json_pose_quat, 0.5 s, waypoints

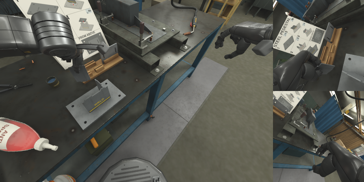R 502 -407 194, 32 -13 -94, 93 24 28, 36, tips 15 21 124, 24 72 125, 6 72 125, -10 40 66, -21 39 59. L 541 159 122, -1 27 -96, -100 -5 0, 0, tips 15 -37 124, 23 -52 125, 7 -51 125, -10 -43 56, -22 -42 51. Base. Head -8 42. Camera 178 -22 453, 56 -10 -82, -14 -99 2
{"right": {"position": [0.502, -0.407, 0.194], "rotation": [0.167, 0.615, 0.769, 0.051], "gripper": 0.036, "thumb": [0.015, 0.021, 0.124], "index": [0.024, 0.072, 0.125], "middle": [0.006, 0.072, 0.125], "ring": [-0.010, 0.040, 0.066], "little": [-0.021, 0.039, 0.059]}, "left": {"position": [0.541, 0.159, 0.122], "rotation": [0.093, -0.718, 0.682, 0.098], "gripper": 0.000, "thumb": [0.015, -0.037, 0.124], "index": [0.023, -0.052, 0.125], "middle": [0.007, -0.051, 0.125], "ring": [-0.010, -0.043, 0.056], "little": [-0.022, -0.042, 0.051]}, "base": [0.000, 0.000, 0.000], "head": [-0.141, 0.735]}

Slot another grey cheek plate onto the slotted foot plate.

{"right": {"rotation": [0.168, 0.614, 0.769, 0.050], "gripper": 0.037, "thumb": [0.015, 0.022, 0.124]}, "left": {"position": [0.486, 0.159, 0.115], "rotation": [0.114, -0.491, 0.861, 0.065], "thumb": [0.016, -0.050, 0.119], "index": [0.022, -0.046, 0.122], "middle": [0.006, -0.044, 0.121], "ring": [-0.010, -0.042, 0.056], "little": [-0.021, -0.041, 0.052]}}
